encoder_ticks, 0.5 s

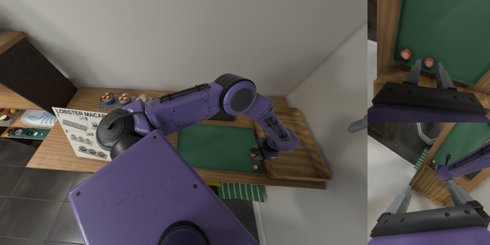R joints 152 30 50 92 -4 -111 79, 467 -161 1278, 0 0 -100, 0 100 0, 94. L joints 104 -19 33 63 -23 -57 34, 505 -70 863, 0 0 -100, 58 81 0, 39. Torso joints 818. Base. Head 49 60. Camera 94 49 1517, 33 37 -87, 75 -66 0
3778,2394,2621,3091,2002,782,2946,94,3234,1829,2425,2769,1790,1399,2432,39,818,0,0,2048,2602,2732

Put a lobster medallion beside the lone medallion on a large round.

3779,2394,2621,3091,2003,781,2946,94,3173,1847,2454,2738,1713,1388,2460,39,818,0,0,2048,2600,2732
